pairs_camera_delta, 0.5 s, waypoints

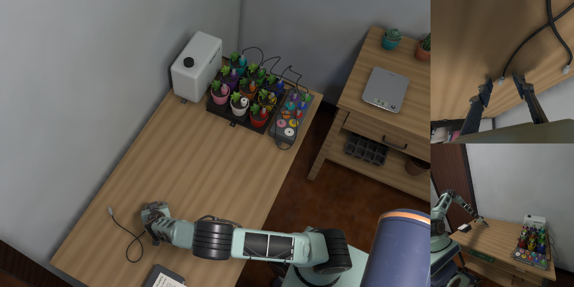R -230 246 1568, -17 -7 98, -96 24 -15, 52. Base. Camera 1511, 0 -50 -87

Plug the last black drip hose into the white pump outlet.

position x=+4 y=+1 z=-26 rotation rx=+1.0 ry=-0.2 rz=+0.1
